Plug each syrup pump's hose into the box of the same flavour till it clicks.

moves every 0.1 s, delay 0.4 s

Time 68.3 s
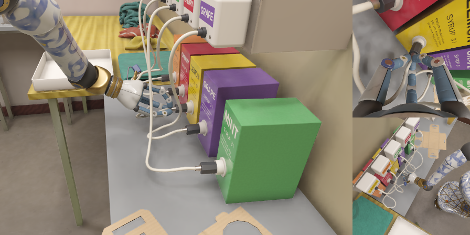C531 R499599428589544512533456416005t500490648i510505644m492507648e430512366

R494488498m500500501
R486482496m501500500
R478478495m501500500e491478492
R469480494e489478494
R462483494e487479497
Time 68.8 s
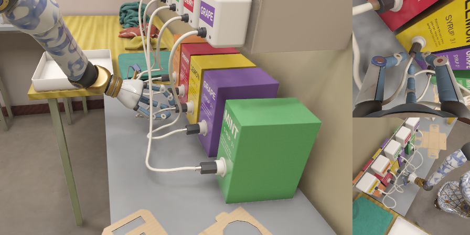C531 R498598428589544512533456416024t500480646i517510647m482510646e430511366

R458485495
R458486494t500497500i503502500m498501500
R460487493t500492500i508504500m493504500
R463486492t500486500i512507500m488507500
R465485491t500483500i515509500m485509500
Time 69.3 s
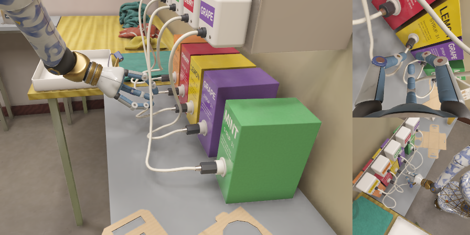C531 R484588426589544513534456417024t500480646i517510647m482510647e424500363

R466486491t500482500i516510500m483509500
R474489494t500487500i513507500m487507500
R484493496
R492497498
hold
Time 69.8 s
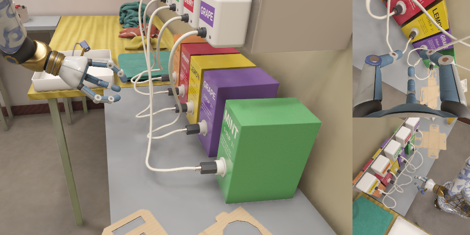C531 R463580422589544513534456417048t500467647i527516647m473516647e415490363

hold
hold
hold
hold
hold
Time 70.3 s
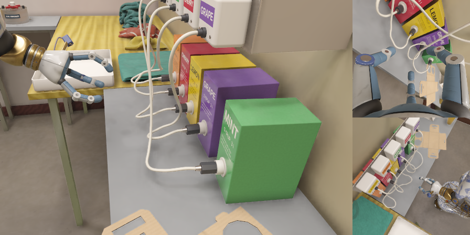C531 R455577420589544512533456417075t500454647i540522647m460523647e411486363

hold
hold
hold
hold
hold
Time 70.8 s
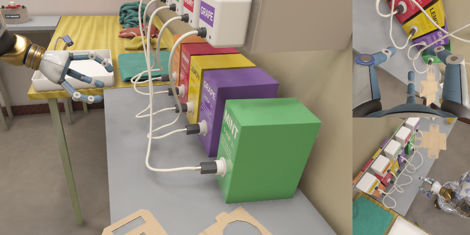C531 R455577420589544512533456416075t500454647i540522647m460523647e411486363

hold
hold
hold
hold
hold
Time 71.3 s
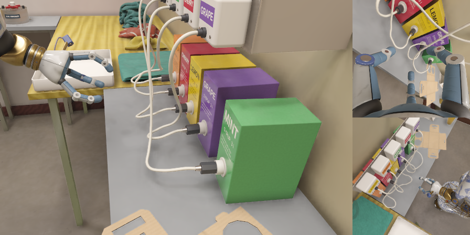C531 R455577420589544512533456416075t500454647i540522647m460523647e411486363

done
